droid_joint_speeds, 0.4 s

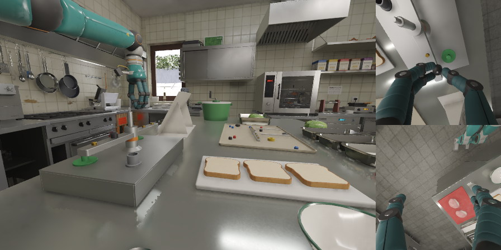R joints -3 147 14 63 -37 106 85, 385 -456 444, 0 0 -100, 0 100 0, 126, tips 0 -75 146, 12 74 147, -12 74 147. L joints 97 87 -87 45 -72 94 77, 467 633 201, 2 -5 -100, -13 99 -5, 11, tips 0 15 146, 12 -14 147, -12 -13 147. Torso joints 470. Base. Head 45 10. Camera 173 66 227, 70 70 -17, 71 -71 0

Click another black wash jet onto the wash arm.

[0.00, 0.00, 0.00, 0.00, 0.00, 0.00, 0.00, 0.00, 0.000, 0.000, 0.000, 0.000, 0.000, 0.000, 0.000, 0.000, 0.000, -0.06, 0.32, 0.00, 0.78, -0.03, -0.33, 1.04, 1.00, 0.000, 0.000, 0.000, 0.000, 0.000, 0.000, 0.000, 0.000, 0.000, 0.000, 0.000, 0.000, 0.000, 0.00, 0.00]
